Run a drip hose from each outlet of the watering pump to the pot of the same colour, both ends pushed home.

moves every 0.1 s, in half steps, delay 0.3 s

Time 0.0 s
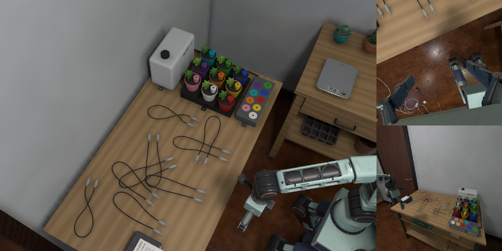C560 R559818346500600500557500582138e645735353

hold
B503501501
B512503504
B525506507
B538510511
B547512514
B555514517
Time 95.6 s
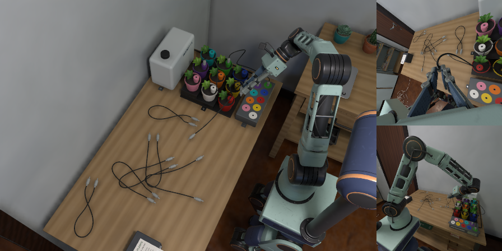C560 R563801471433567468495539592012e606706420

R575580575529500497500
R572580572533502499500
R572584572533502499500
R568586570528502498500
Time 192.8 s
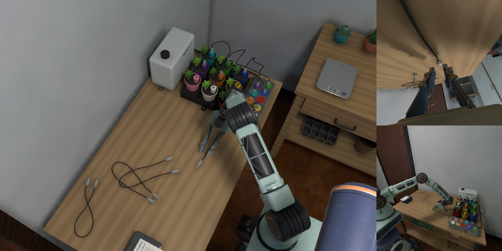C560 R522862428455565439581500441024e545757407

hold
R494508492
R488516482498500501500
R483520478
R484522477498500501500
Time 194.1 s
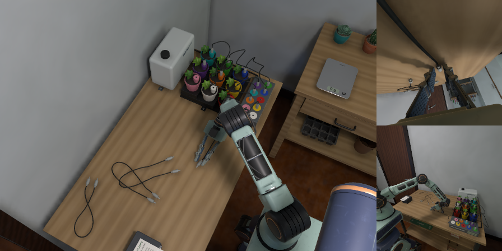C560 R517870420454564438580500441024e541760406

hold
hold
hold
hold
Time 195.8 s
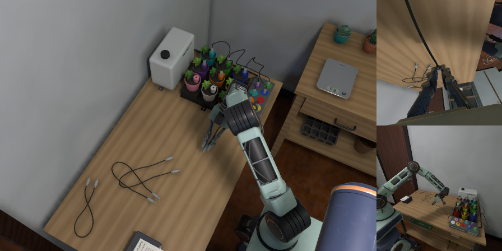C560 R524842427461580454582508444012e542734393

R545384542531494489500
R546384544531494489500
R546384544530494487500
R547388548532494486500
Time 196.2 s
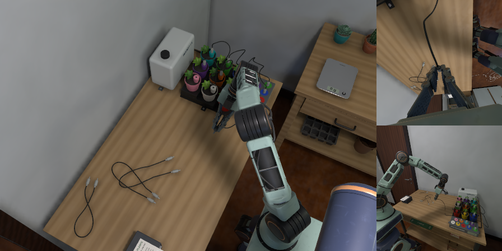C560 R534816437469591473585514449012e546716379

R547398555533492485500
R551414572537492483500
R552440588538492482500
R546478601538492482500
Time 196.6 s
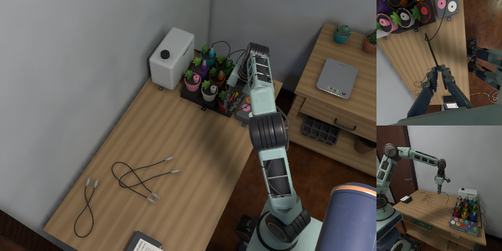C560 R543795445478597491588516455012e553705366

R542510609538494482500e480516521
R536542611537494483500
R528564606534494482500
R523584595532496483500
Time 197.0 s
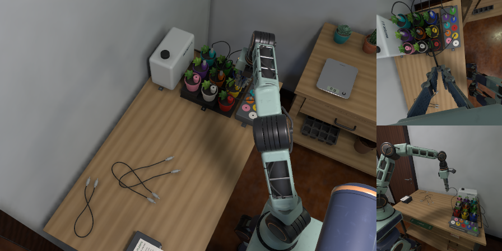C560 R555782466492598520593515466012e555703364

R518600584532496483500
R506616559528496484500
R495630535524496486500
R488638518521496488500
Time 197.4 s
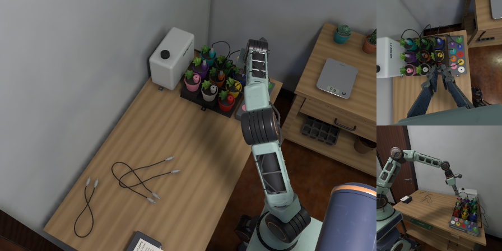C560 R562796488503591542596509473012e549710372

R487632513518498491500
R493606529514498493500
R501572548510498493500
R508538552507498496500
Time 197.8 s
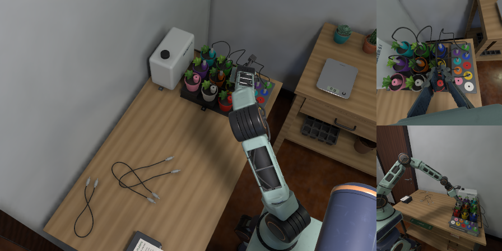C560 R561823496511581557597503477012e543719380

R507516543
R506504523502500499500
R502502506
hold
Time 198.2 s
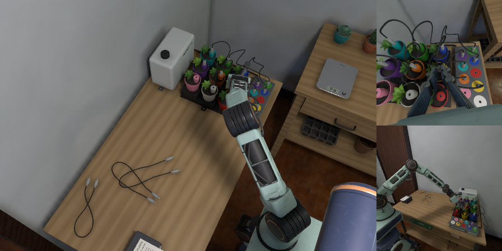C560 R562836506514577563598500478012e541730390

hold
hold
R499512503
R500522507
R500528507
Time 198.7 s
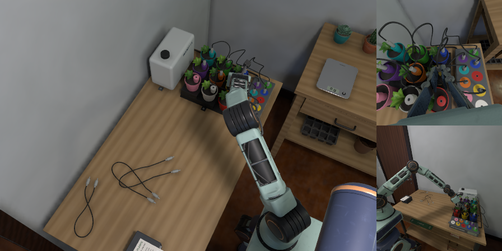C560 R562836508514576563598500478012e541732392

R500524500
R504514488
R510506479
R513502472
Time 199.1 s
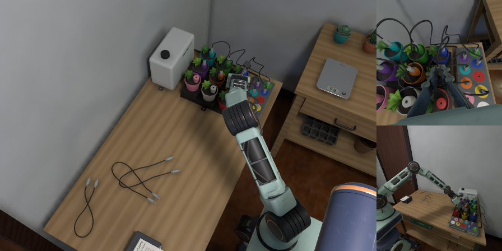C560 R562840509514576563598500478012e541735394

R514502474500500500500
R508508480
R507514488
R502502499
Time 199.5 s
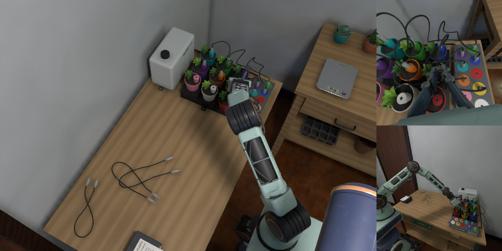C560 R564842505514576563598500478012e543733394

R497486507
R492480517
R487484523
R488492522
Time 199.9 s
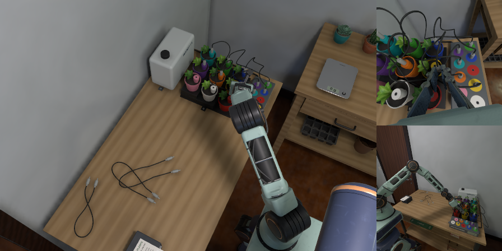C560 R565844502514576563598500479012e545731393

R491496516
R494496509
hold
R500500500
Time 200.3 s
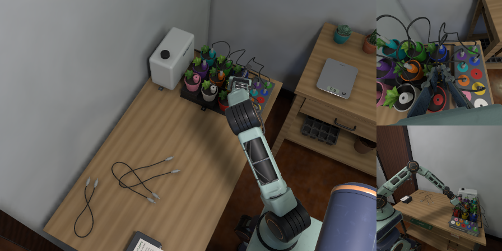C560 R563840506514576563598500478012e542733393

hold
hold
hold
R500504500
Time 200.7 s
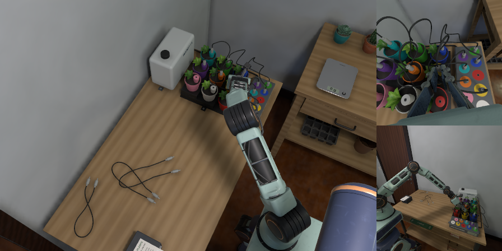C560 R562840507514576563598500478012e541734393

R500508500502500499500
R500510500
R500512500
R500512500
R500514500
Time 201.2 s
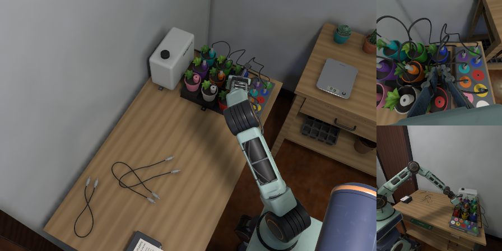C560 R562841507514576564598500478012e541734394

R501522497496500501500
R498536494491500501500
R497550492488500501500
R497558488488500501500
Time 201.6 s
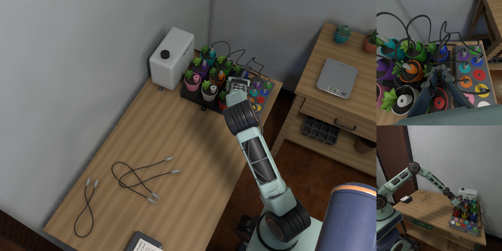C560 R562843507514575564598500478012e541735395

R497564488487500502500
R497560488
R497558488
R497554488
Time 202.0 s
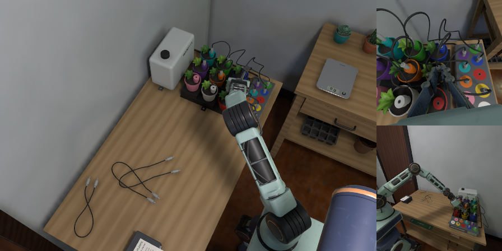C560 R563845507515576563598499478012e541738396

R497526495491498501500
R497500499500498500500
R498492501
hold
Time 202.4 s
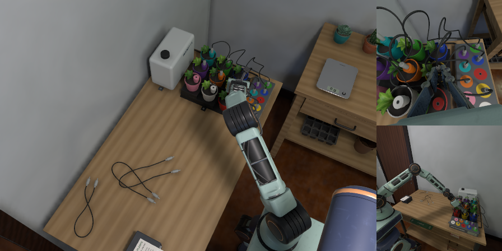C560 R563846507515576564598500478012e541738396

hold
R498496501503500501512
R500498500
hold
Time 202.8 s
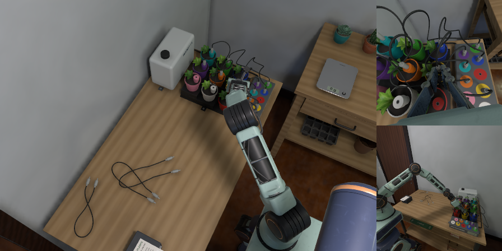C560 R563846507514576563598499478012e542737396

R501502497
R496482483498498497500
R485460464495494489500
R463456438490484478500
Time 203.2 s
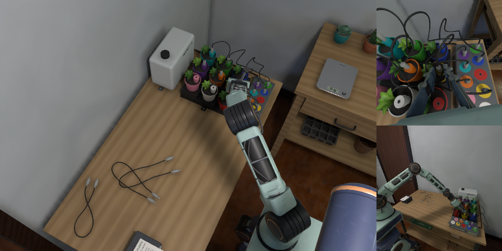C560 R563845507514575564598500478024e542736396

R441468416482476466500
R430486407480472460500
R423500407479470458500e397526408
R423512410477470458500
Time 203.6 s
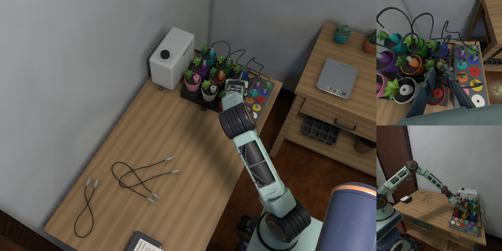C560 R559839500516577562598491485024e535731388

R420516414475468459500
R420520414473468460500
R423520414473468460500
R422520415472468461500
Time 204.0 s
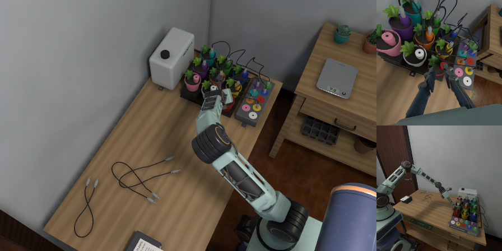C560 R543838481526580555592463510024e515734369

R420520414470468462500
R423520414469468465500
R422520415468466466500
R420522414466466467500e479528468
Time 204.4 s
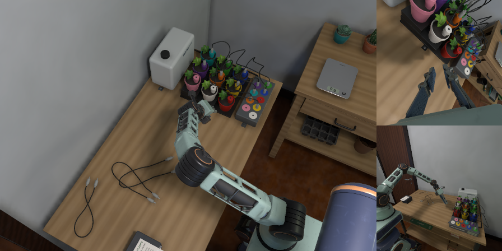C560 R526842462537581546572444541024e504740354

R420522414466468467500
R420522414464468468500
R422520415464468471500
R425520418462470472500
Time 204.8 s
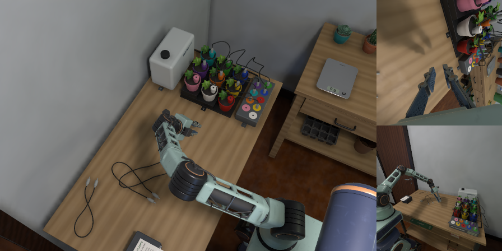C560 R508846444547580537543442569024e499745345

R423522414461470473500
R424526416461470473500
R429528420461470473500
R444532431463474477500
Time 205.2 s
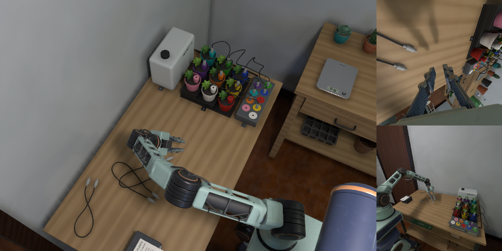C560 R493849428555578530516455588024e496752343

R460534447467480483500
R482536469475486488500
R499534488483490492500
R507522500
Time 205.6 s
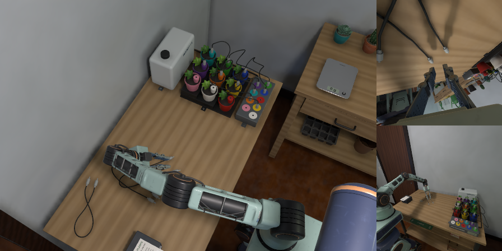C560 R476855409566572521486485598024e493766346

hold
hold
hold
R512510504
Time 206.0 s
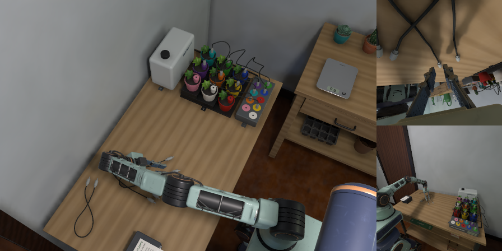C560 R474862405569570516477500597024e493775349

R524518508
R533524509
R530522509499500498500e498500497
R526520507e497504492
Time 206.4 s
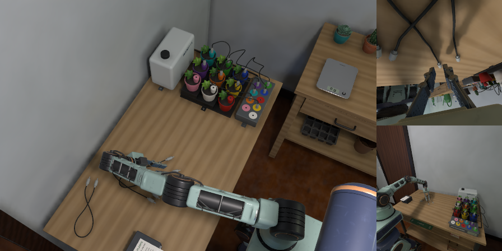C560 R475862405569571516477500597024e493774349

R521520505e499500496
R516516506
R512512504
hold
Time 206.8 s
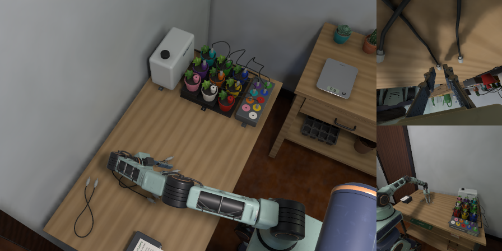C560 R481867407569570516477501597024e492773348

R502502499
hold
R500502500500500500476
hold
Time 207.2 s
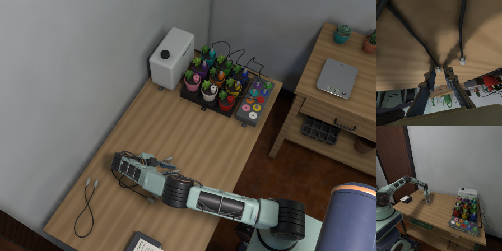C560 R484870407569570516477501597024e492773348

hold
hold
hold
hold
